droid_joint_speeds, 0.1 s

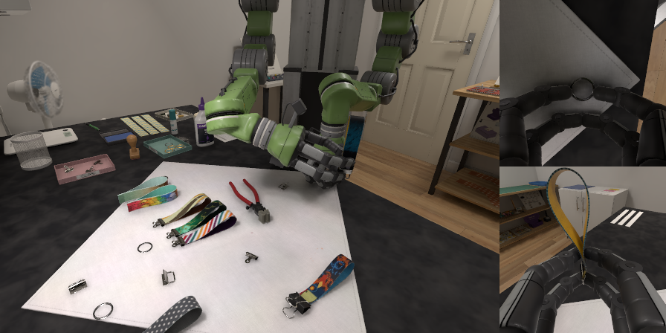R joints -6 6 62 18 103 -100 29, 568 92 158, 0 95 -31, 100 0 0, 0, tips 19 -7 148, 18 9 148, -18 4 147, -18 -4 147. L joints -24 -34 63 74 47 -130 27, 377 68 4, 0 0 -100, -72 69 0, 22, tips 18 18 131, 18 -20 131, -18 -6 130, -18 6 130. Torso joints 662. Base. Camera 1100 56 414, -86 -24 -46, -27 96 0

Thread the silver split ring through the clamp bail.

[0.00, 0.00, 0.00, 0.00, 0.00, 0.00, 0.00, 1.00, 0.000, 0.000, 0.000, 0.000, 0.000, 0.000, 0.000, 0.000, 0.000, 0.000, 0.000, 0.000, 0.00, -0.08, 0.21, -0.01, 0.14, -0.21, 0.14, 0.94, 0.000, 0.000, 0.000, 0.000, 0.016, 0.002, 0.000, 0.015, -0.004, 0.000, 0.000, 0.000, 0.000, 0.000, 0.000, 0.00]
